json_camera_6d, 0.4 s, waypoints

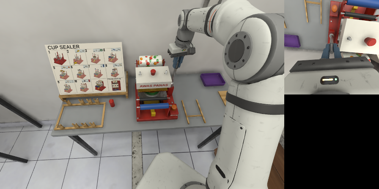R 181 -154 682, 0 60 80, -97 20 -15, 13. Base. Head 36 53. Camera 736, 0 -60 -80
{"arm": {"position": [0.181, -0.154, 0.682], "rotation": [0.255, 0.776, -0.577, -0.967, 0.204, -0.153], "gripper": 0.013}, "base": [0.000, 0.000, 0.000], "head": [0.633, 0.933]}

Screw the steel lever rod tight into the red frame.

{"arm": {"position": [0.181, -0.154, 0.682], "rotation": [0.379, 0.743, -0.552, -0.925, 0.304, -0.226], "gripper": 0.028}, "base": [0.000, 0.000, 0.000], "head": [0.633, 0.933]}
